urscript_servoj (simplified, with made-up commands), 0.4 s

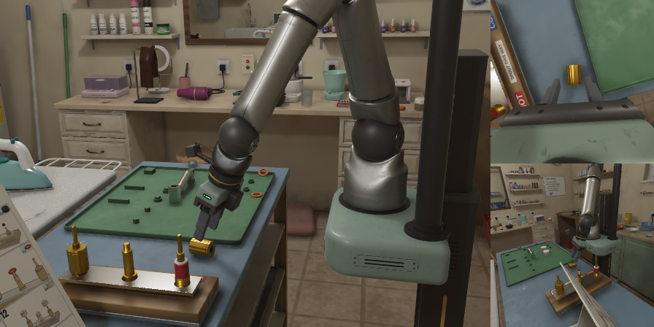R joints -66 19 -22 132 -32 21 86, 377 247 68, 36 -7 -93, -21 -98 0, 48. Torso joints 525. Base. Camera 48 1176 538, 24 -92 -32, -97 -24 -3
servoj([-1.1510, 0.3326, -0.3916, 2.2989, -0.5531, 0.3724, 1.5010])
rq_move(144)
set_torso([0.525])
set_base([0.000, 0.000, 0.0000])

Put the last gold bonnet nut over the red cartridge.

servoj([-1.1550, 0.3268, -0.3951, 2.3133, -0.5600, 0.3669, 1.5045])
